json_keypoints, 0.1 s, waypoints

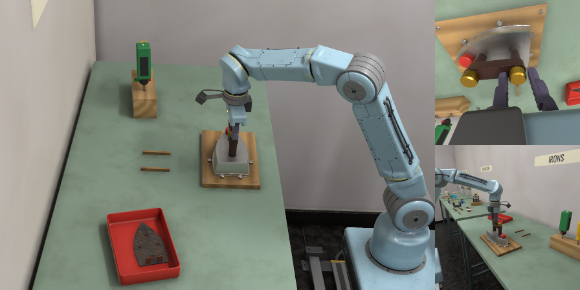R 525 -175 140, -1 -1 -100, -9 100 -1, 31. Base. Camera 665 1418 1165, -5 -83 -56, -100 2 6
{"arm": {"points": [525.8, -174.0, 260.3, 527.0, -200.5, 140.6, 522.4, -149.9, 140.1]}, "base": [0.0, 0.0, 0.000]}

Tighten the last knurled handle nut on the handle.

{"arm": {"points": [532.9, -172.1, 260.5, 545.1, -194.4, 140.5, 518.1, -151.4, 140.5]}, "base": [0.0, -0.4, 0.000]}
